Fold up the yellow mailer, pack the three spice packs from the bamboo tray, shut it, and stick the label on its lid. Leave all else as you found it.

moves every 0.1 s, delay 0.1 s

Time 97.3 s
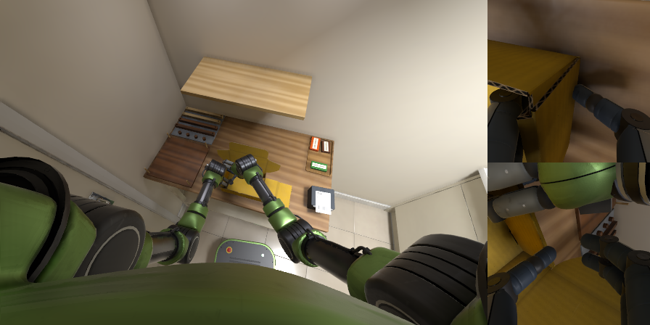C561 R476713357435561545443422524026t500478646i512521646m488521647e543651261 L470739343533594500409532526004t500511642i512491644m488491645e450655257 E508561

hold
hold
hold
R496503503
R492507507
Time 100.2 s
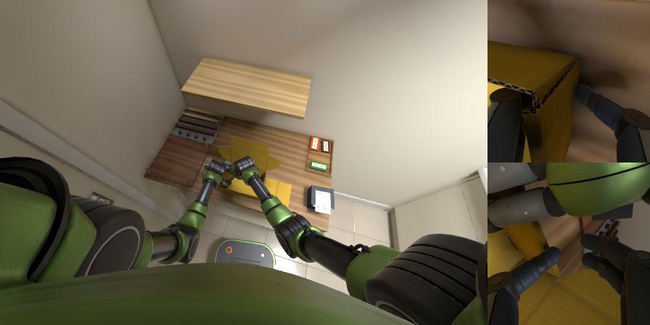C561 R473718359435560546444421524020t500483644i512521646m488521647e541649266 L470739344533594500409532526006t500513643i512490645m488490646e449655259 E508561

hold
R502518496
R503521496 L500499500i500506498
R503522495
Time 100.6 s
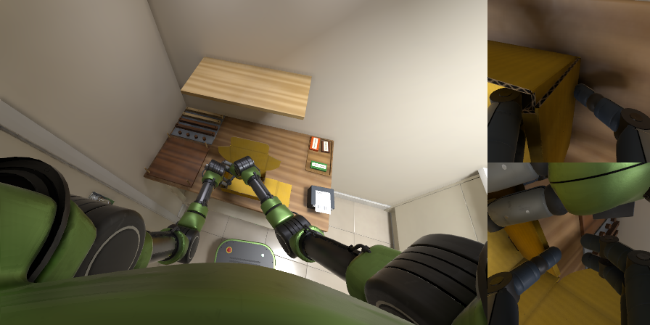C561 R473718359435560546444421524020t500484643i512521646m488521647e541649266 L470739344534594500409533526006t500513644i512490645m488490646e449655259 E508561

hold
hold
hold
hold
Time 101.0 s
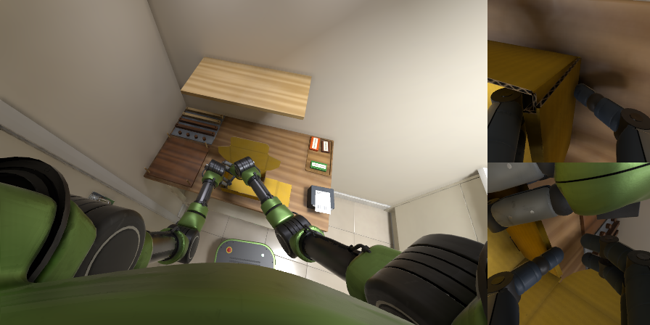C561 R473719359435560546444420524018t500486642i512521646m488521647e541649266 L470739344534594500409533526006t500513644i512490646m488490646e449655259 E508561

R502522495
R503524495
R503524495
hold
hold
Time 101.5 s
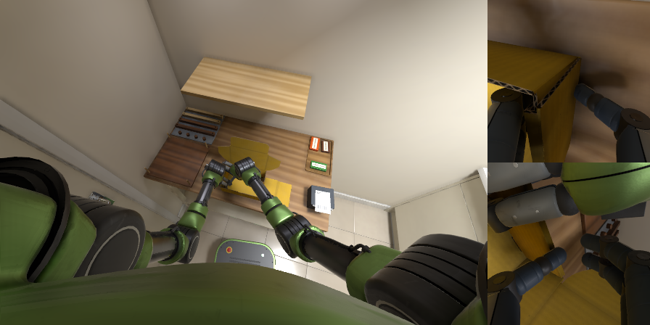C561 R473720359434560546444420524014t500490641i512521646m488521647e541649266 L470739344534594500409532526006t500513644i512491646m488491646e449655260 E508561

hold
Lt500494498i500504499m500505498
Lt500495498i500503499m500504498
Lt500496499i500502500m500503499
hold
Lt500497499i500501499m500502499
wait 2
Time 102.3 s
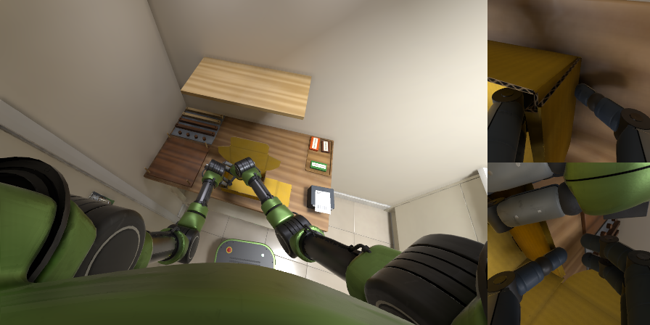C561 R474720360434559546445420524014t500490641i512521646m488521647e541649266 L470739344534594500409533526007t500514645i512490646m488490646e449655260 E508561

Lm500502499
Li500501500
Lt500497499
hold
hold
Lm500501499
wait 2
Lt500490496i500506497m500507497
Lt500481491i500514494m500514494
Lt500473485i500520490m500521490
Lt500474485
Lt500474485m500520490
R501520495
R501513496 Li500519490
R500506497
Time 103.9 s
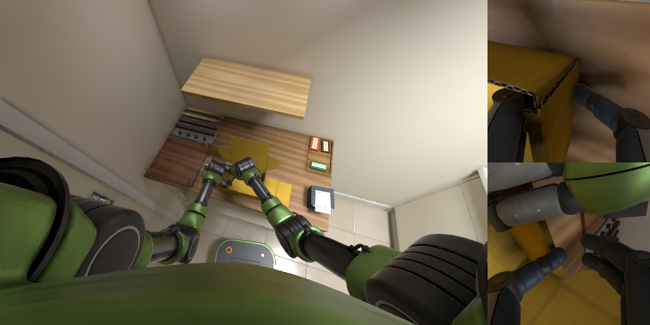C561 R474720359434559546445420524014t500490641i512521646m488521647e541649266 L470739344534594500409533526004t500512643i512491645m488491645e449655259 E508561

R499499498499499499500
R500494499
R504491498
R512489496499499498500
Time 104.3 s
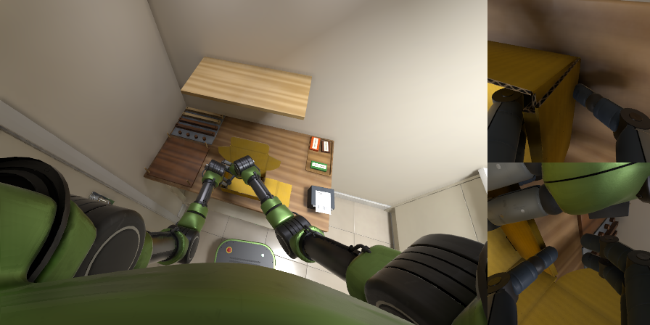C561 R473717359434560546444421524027t500477646i512521646m488521647e541649265 L470739343534594500409533526003t500512643i512491646m488491646e450655258 E508561

R527490492498498494500t500474500
R540492488497497490500t500481500
R548491486496496485500t500518499
R554495483495496481500t500528499
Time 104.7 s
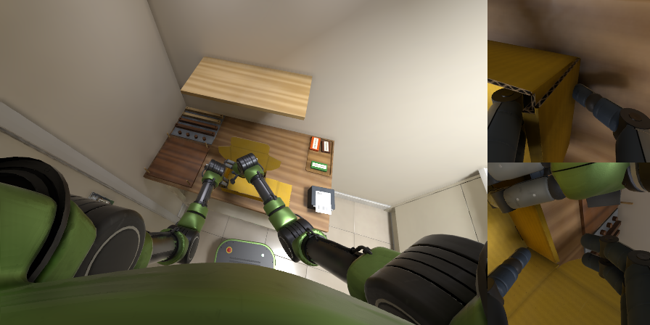C561 R480713357437565543439424524056t500448647i512521646m488521647e544651261 L470739343534594500409533526003t500511643i512491646m488491646e450655257 E508561

R557498482494495478500t500526498
R558500482494495477500t500514498
R559501481494495477500
R560503481494495477500
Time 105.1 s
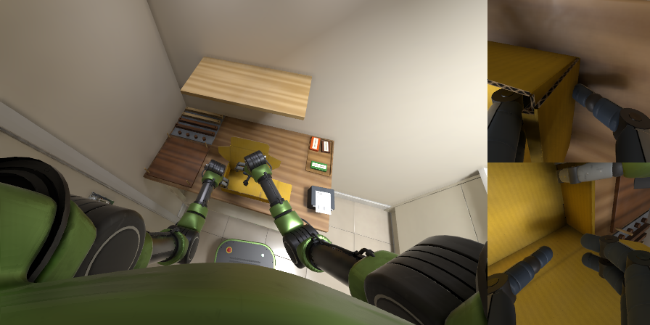C561 R499712352452580536422442524029t500475646i512521646m488521647e548652257 L470739343534594500409533526003t500511643i512491646m488491646e449655257 E508561

R559504483494495477500
R556507484494495478500
R547509487495496481500
R536510491496497486500
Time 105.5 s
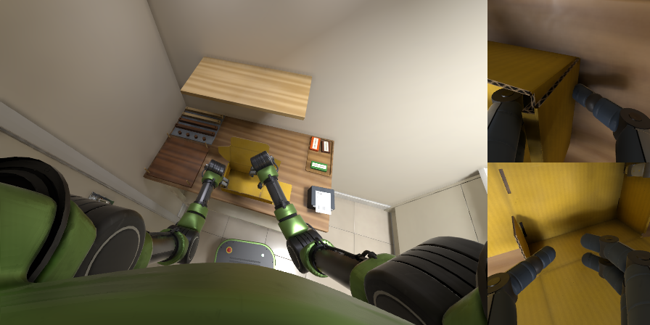C561 R521714345475593527407469522027t500477646i512521646m488521647e550653254 L470739343534594500409533526003t500511643i512491646m488491646e449655257 E508561

R522508495497498491500
hold
hold
hold
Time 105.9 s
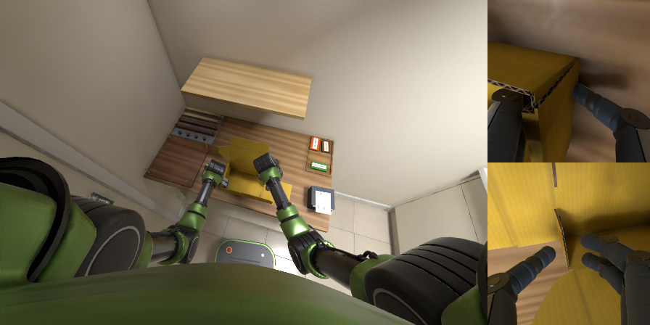C561 R529717344484596523404479520027t500477646i512521646m488521647e551653254 L470739343534594500409533526003t500511643i512491646m488491646e449655257 E508561

hold
hold
R500510499
R499522499
R499532499
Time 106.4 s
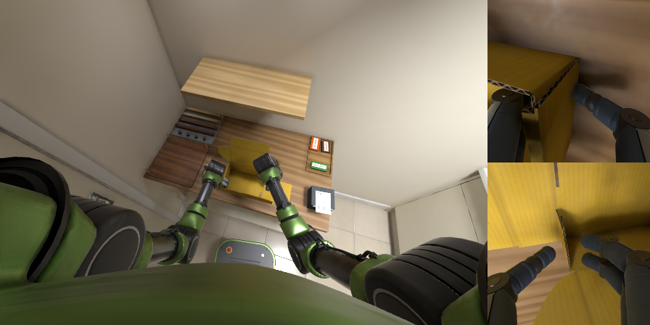C561 R529719344484596523404480520027t500477646i512521646m488521647e551653254 L470739343534594500409533526003t500511643i512491646m488491646e449655257 E508561

R499534499
R499530499
R499522499 Lt500476486i500520489m500521489
R500513499
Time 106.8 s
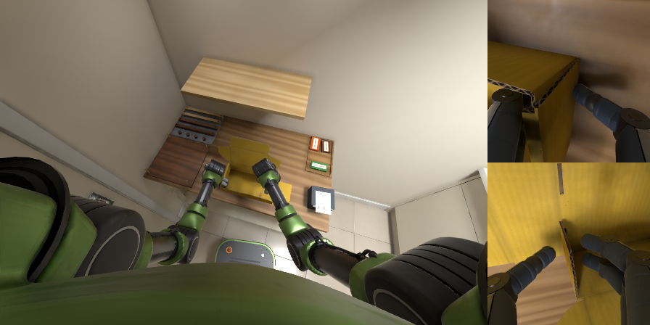C561 R529730344484596523404480520027t500477646i512521646m488521647e550653255 L470739343534594500409533526003t500511643i512491646m488491646e449655257 E508561

hold
hold
hold
R500499499t500505500i500496500m500495500
Rt500506500i500495500
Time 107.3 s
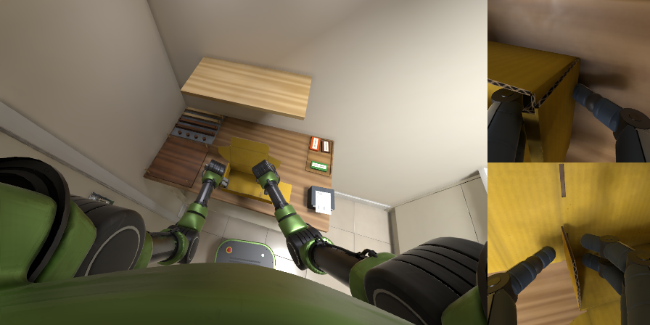C561 R529732344484596523404480520027t500477646i512521646m488521647e550653256 L470739343534594500409533526003t500511643i512491645m488491646e449655257 E508561

Rt500506500m500495500
Rt500506500i500495500m500495500
Rt500506500i500495500m500495500
Rt500506500i500495500m500495500
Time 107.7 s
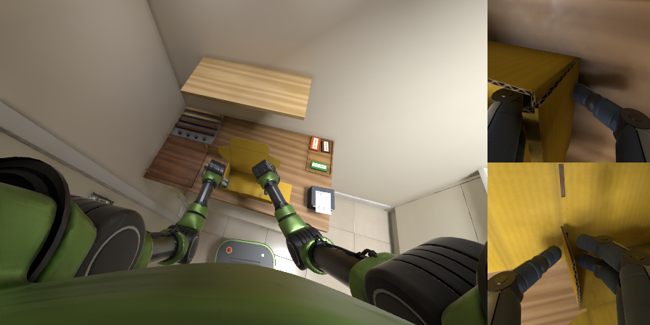C561 R528732344484596523404480520014t500484646i512515647m488515647e550653256 L470739343534594500409533526003t500511643i512491645m488491646e449655257 E508561

Rt500506500i500495500m500494500
Rt500506500i500495500m500494500
Rt500506500i500495500m500494500
Rt500501500i500495500m500497500
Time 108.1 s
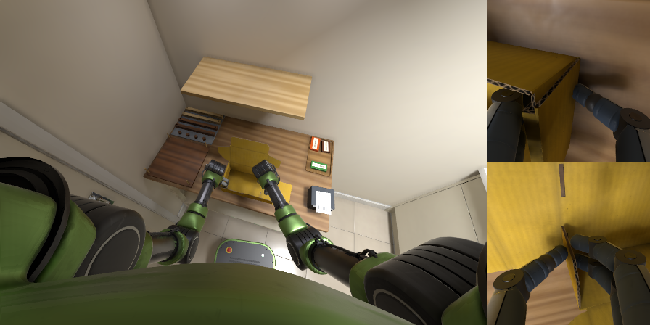C561 R528732344484596523404480520001t500491646i512509647m488509647e550653256 L470739343534594500409533526003t500511643i512491645m488491646e449655257 E508561

Ri500497500m500499499
Rt500508496i500496498m500494497
Rt500514493i500493496m500490495
Rt500518491i500490495m500487494
Rt500516492
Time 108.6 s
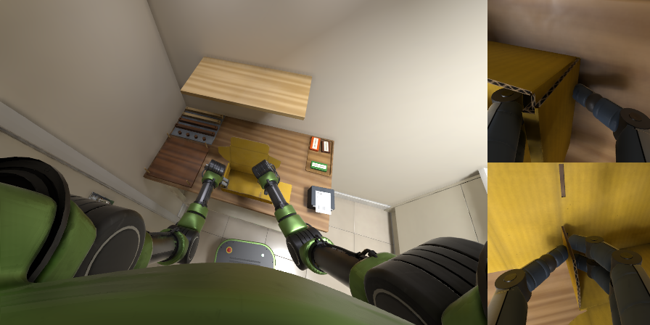C561 R528732344484596523404480520000t500493645i512508646m488508647e550653256 L470739343534594500409533526003t500511643i512491645m488491646e449655257 E508561

Ri500489495
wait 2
R500500499
R500504499
R500509499499500500500
R500512499
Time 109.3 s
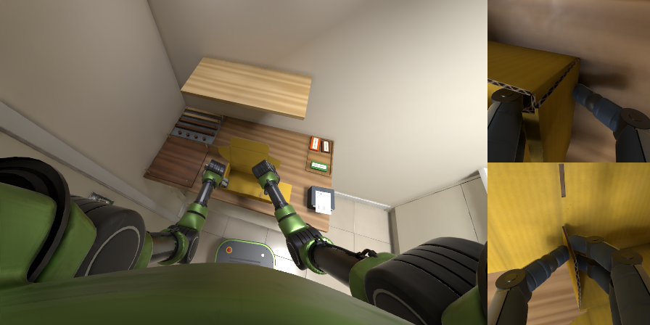C561 R528732344484596523404480520000t500493645i512508646m488508647e550653256 L470739343534594500409533526003t500511643i512491645m488491646e449655257 E508561

R500516500498500501500
R500517501498500501500
R501518501497500501500t500512494i500487494m500486494
R502519500t500512495i500487495
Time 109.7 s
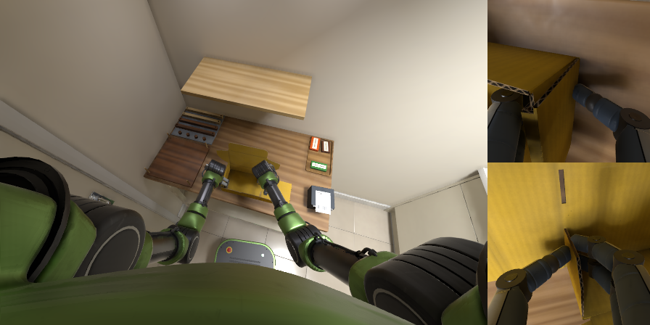C561 R528735345484596522404479520000t500496643i512510647m488510647e549652259 L470739343534594500409533526003t500511643i512491645m488491646e450655259 E508561

R502520499497500500500
R501516499497500500500
R501513498
hold
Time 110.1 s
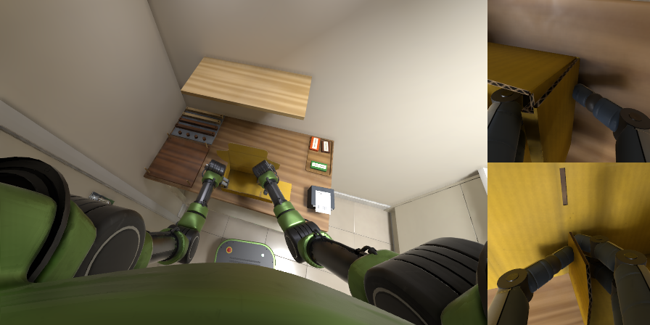C561 R528738345483596520405479521000t500499642i512513648m488511647e548651262 L470739343534594500409533526003t500511643i512491645m488491646e450655259 E508561

hold
R500500500500500500500
hold
hold
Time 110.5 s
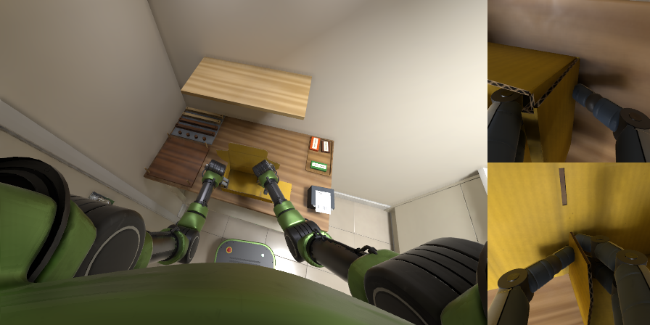C561 R528738345482596520405478521000t500499642i512513648m488511647e549651262 L470739343534594500409533526003t500511643i512491645m488491646e450655258 E508561

hold
hold
R500499499500500500500
hold
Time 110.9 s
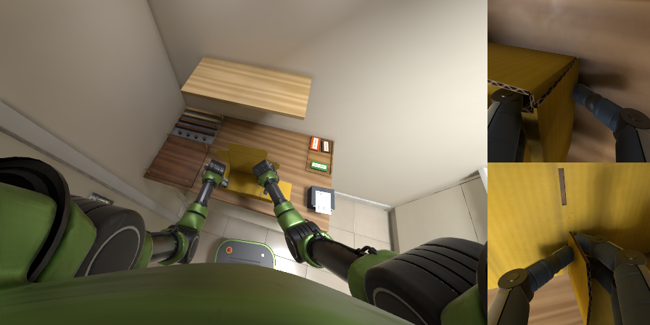C561 R528737345482596520405478521000t500498642i512513648m488511647e549651261 L470739343534594500409533526003t500511643i512491645m488491646e450655258 E508561

hold
hold
hold
R500499499
hold
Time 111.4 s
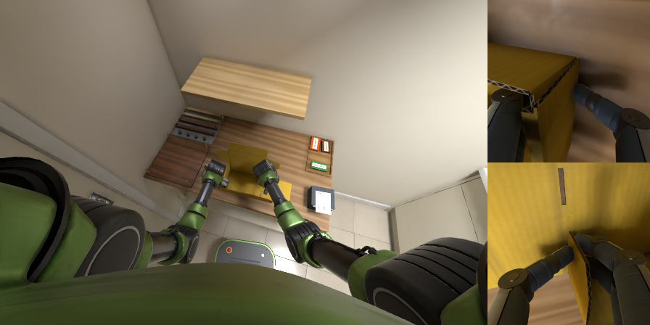C561 R528737345482596519405478521000t500498643i512513648m488511648e549651260 L470739343534594500409533526003t500511643i512491645m488491646e449655257 E508561

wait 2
Rt500510495i500486494m500485494
Rt500505498i500493498m500493498
Rt500499500i500501500m500501500
Rt500498500i500502500m500502500
Rt500497500i500502499m500503499
Rt500496500i500503499m500503499
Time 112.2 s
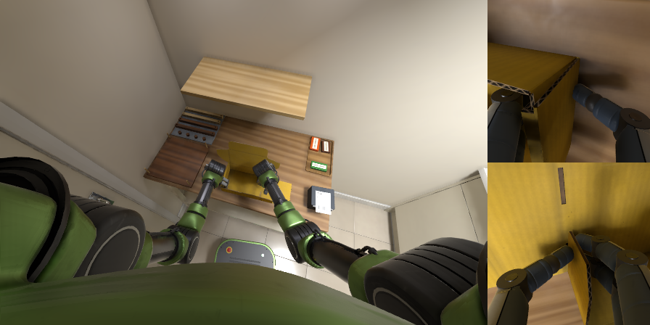C561 R528737345482596519405478521001t500496643i512515648m488513648e549651260 L470739343534594500409533526003t500511643i512491645m488491646e449655257 E508561

Rt500488501i500507499m500507499
Rt500484502i500508499m500508499
Rt500486502i500505499
Rm500503500
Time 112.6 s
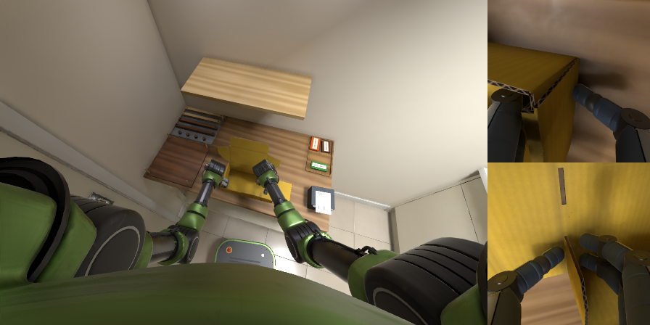C561 R528737345482596519405478521019t500484644i512521647m488520647e549651260 L470739343534594500409533526003t500511643i512491645m488491645e449655257 E508561

Rt500496501m500501500
R501500498i500499500
R501502497499500499500
R502498496
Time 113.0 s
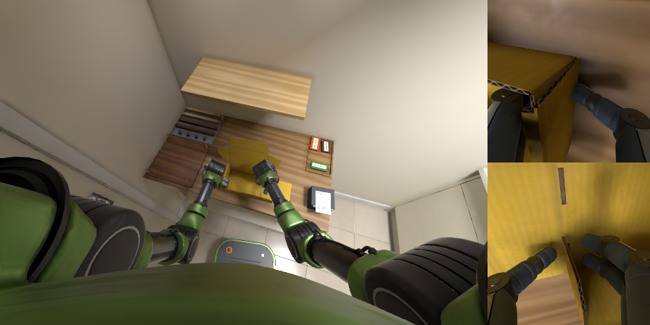C561 R528737345482597519405478521026t500478645i512521647m488522647e549651260 L470739343534594500409533526003t500511643i512491645m488491645e449655257 E508561

R501490497
R501480498 Lt500477487i500521489
R500472499
R500463499
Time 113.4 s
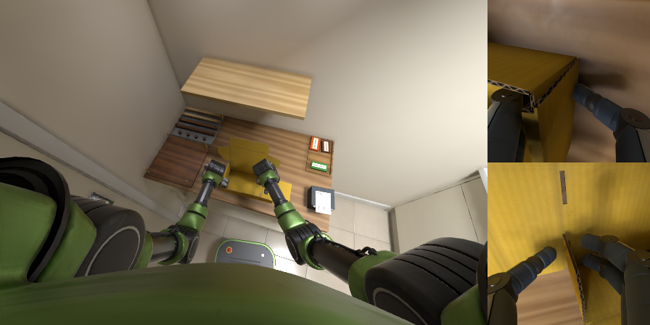C561 R528733344483597519405479521026t500478646i512521647m488522647e549652259 L470739343534594500409533526003t500511643i512491645m488491645e449655257 E508561

R500455499
R495455500501501503500
R486461503503502508500
R472473506505503513500
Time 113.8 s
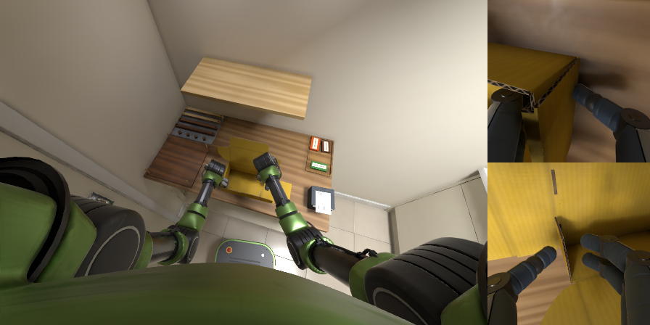C561 R527719344481596519405477521026t500478646i512521647m488522647e550653257 L470739343534594500409533526003t500511643i512491645m488491645e449655257 E508561

R458484509506504518500
R447493512507505521500
R441497514507506522500
R438499514508506522500
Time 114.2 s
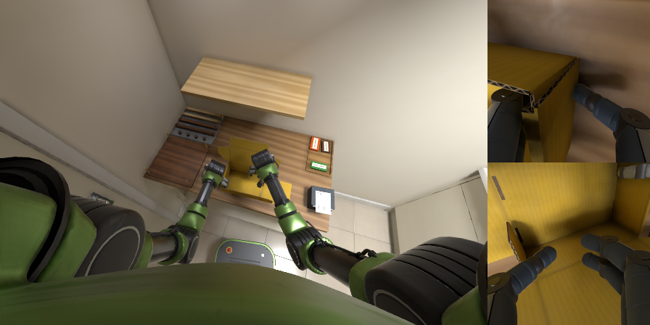C561 R512714348463589527413457524026t500478646i512521647m488522647e549653256 L470739343534594500409533526003t500511643i512491645m488491645e449655257 E508561

R437499515508505523500
R438499515508505523500
R441499515507505522500
R448499514506505519500
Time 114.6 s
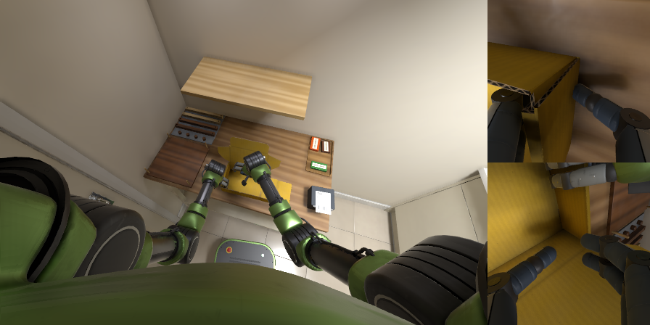C561 R491713353444574537429434524026t500478646i512521647m488522647e547652259 L470739343534594500409533526003t500511643i512491645m488491645e450655257 E508561

R458499512505504515500
R473499508504503510500
R486499504
hold
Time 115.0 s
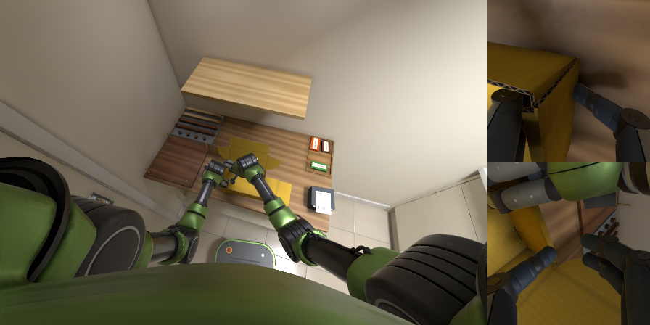C561 R477713357435562543442422523026t500478646i512521647m488522647e544650262 L470739343534594500409533526003t500511643i512491645m488491645e450655257 E508561

R499499499500500501500
R501499499
hold
R500501500
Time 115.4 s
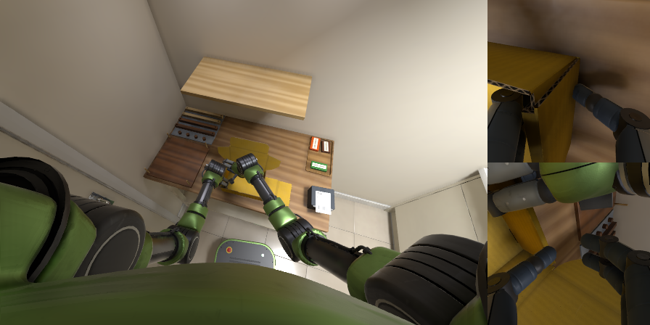C561 R476713358434561544443421523026t500478646i512521647m488522647e543650262 L470739343534594500409533526003t500511643i512491645m488491645e449655257 E508561

R495505501
R492510501
R493512500
R496512499
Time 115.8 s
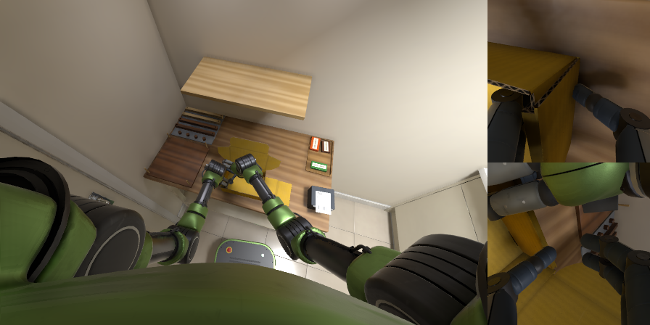C561 R474715358434561544443421523026t500478646i512521647m488522647e542650263 L470739343534594500409533526003t500511643i512491645m488491645e449655257 E508561

R500511498
R502510497
Rt500497501
Rt500494502
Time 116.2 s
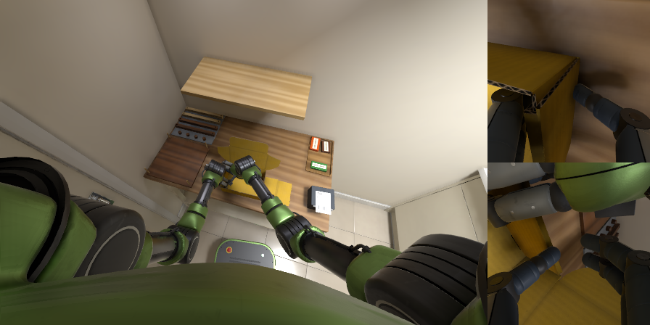C561 R474718358434561544443421523021t500483644i512521647m488522647e542649264 L470739343534594500409533526003t500511643i512491645m488491645e450655258 E508561

Rt500492502
Rt500490503
Rt500489503
Rt500487503
Rt500486504
Rt500485504
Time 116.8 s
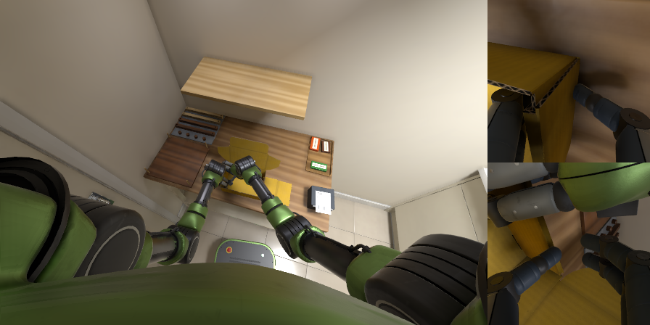C561 R474718358434561544443421523021t500483644i512521647m488522647e542649264 L470739343534594500409533526003t500511643i512491645m488491645e449655258 E508561

R501506498t500485504 Lt500481491i500517492m500517492
R501509497t500484504 Lt500485493i500514494m500514494
R502512496t500483504 Lt500487495i500512495m500512495
R502515496t500481504 Lt500489496i500511496m500510496
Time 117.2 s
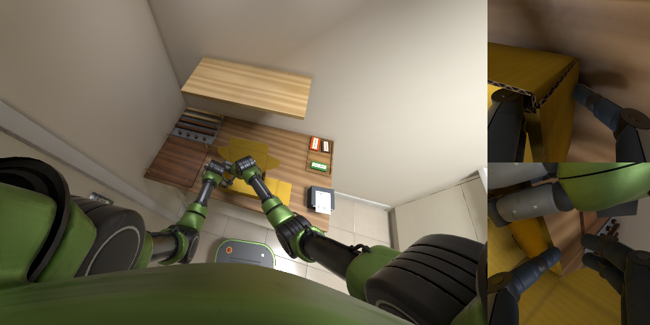C561 R474718358434561544443421523021t500484644i512521647m488522647e542649265 L470739343534594500409533526004t500512643i512491646m488491646e449655258 E508561

R502517496t500479504 Lt500490496i500510496m500509496
R502518495t500476505 Lt500490496i500509496m500508497
R502517495t500472506 Lt500491496i500508496
Rt500468507 Lt500491497
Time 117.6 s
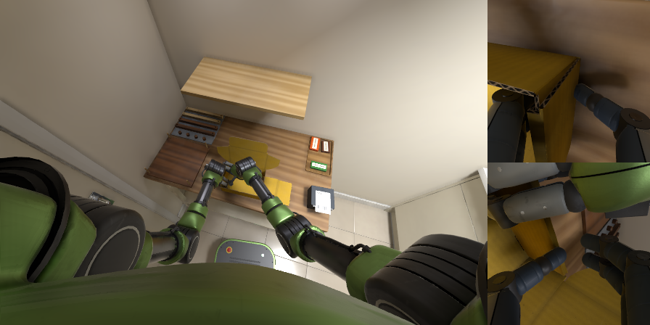C561 R474720359433560544443421523015t500489641i512521647m488522647e541649266 L470739344534594500409533526005t500513644i512491646m488491646e449655259 E508561

Rt500465507 Li500507497m500507497
Rt500462507 Lt500492497
Rt500460507 Lm500506497
Rt500457507
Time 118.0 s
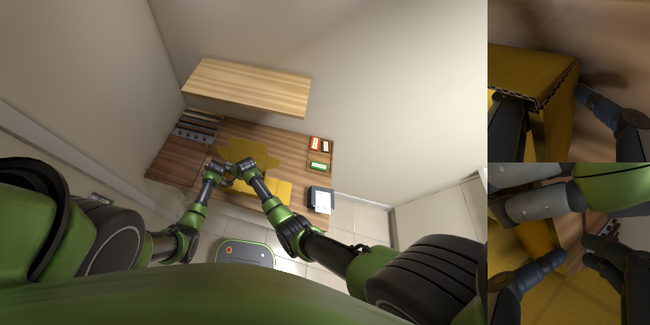C561 R474720359433560545444420522015t500489641i512521647m488522647e541649266 L470739344534594500409533526005t500513644i512491646m488491646e449655259 E508561

Rt500456506
hold
hold
hold
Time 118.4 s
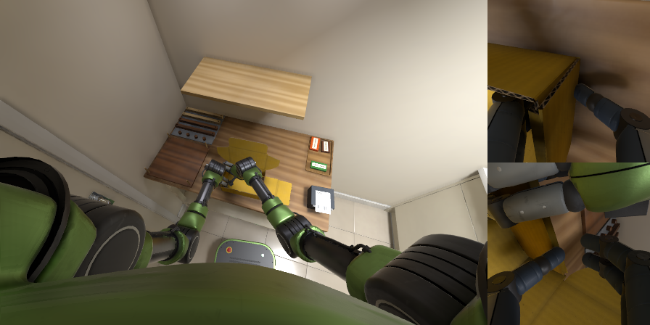C561 R474720359433560545444420522017t500487642i512521647m488522647e542649266 L470739344534594500409533526005t500513644i512491646m488491646e449655259 E508561

R502516495 L501498500t500495498i500505498m500504498
R502517495t500458505 L501497500t500498499i500501499m500501499
L501496501t500501500i500499500m500499500
L501496501500500500500t500502500i500497500m500497500
L501495502t500502500i500496500m500496500
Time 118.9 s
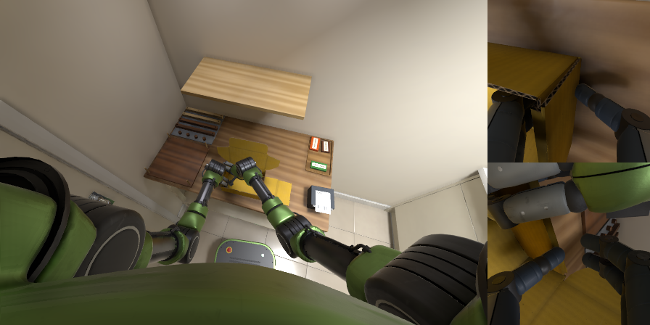C561 R474720359433560545444420522017t500487642i512521647m488522647e542649266 L470739344534594500409533526008t500515644i512490646m488490646e449655259 E508561

R501517495 L502496502t500503500i500494500m500494500
L501496502t500507500i500491500m500491500
L501497502t500508501m500492501
L500498502
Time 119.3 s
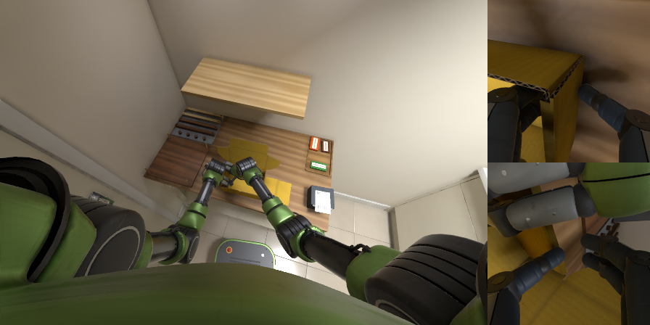C561 R474720359433560545444420522017t500487642i512521647m488522647e541649266 L470737344534594500409532526018t500519645i512485646m488485646e449655259 E508561

Lt500500501
Lt500498500
hold
hold
hold
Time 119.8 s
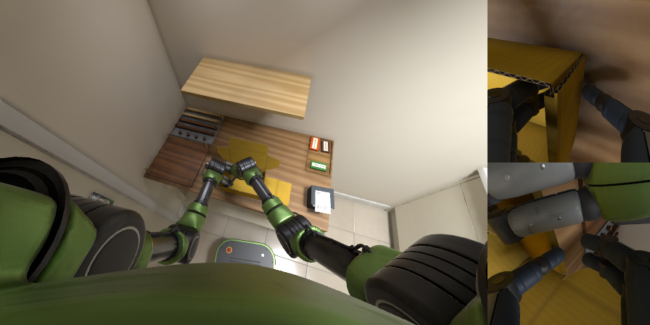C561 R474720359433560545444420522017t500487642i512521647m488522647e541649266 L471736344534594500409532526026t500523645i512480646m488479647e449655259 E508561

hold
L499501502
L498502503
hold
L499501502
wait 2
R500508497t500453504i500505500m500504500
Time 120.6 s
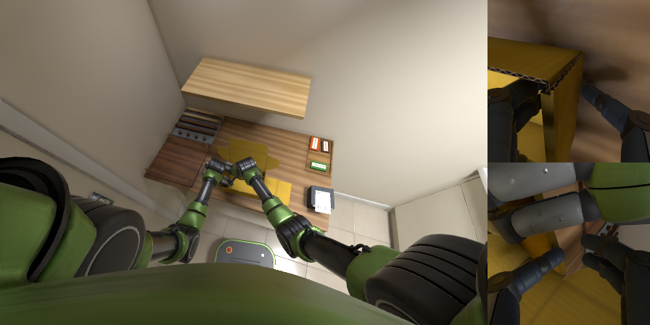C561 R474720359433560545444420522017t500487642i512521647m488522647e541649266 L470737345534594500409532526026t500523645i512480646m488479647e449655260 E508561

R499499498t500446501i500512500m500511500
R498492499
R502488499 L500499501
R515487494 L500491500499500498500
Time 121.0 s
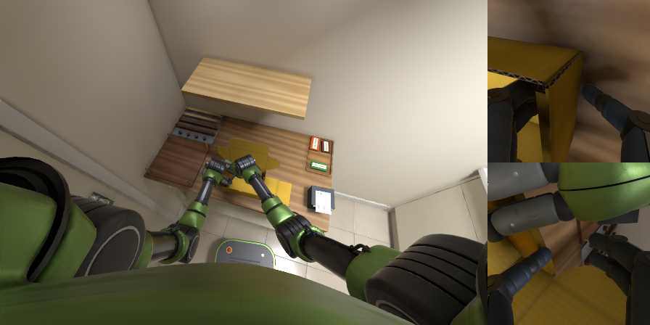C561 R473716359433560544444421523044t500470645i512531647m488530647e542649265 L471737345534594500409533526026t500523645i512480646m488479647e450655259 E508561

R530486489 L500482499499500497500
R542478488t500512501 L500473498499500495500
R553478485t500527502 L500467498499500494500
R556473491501498500500t500528501 L500460498498500493500
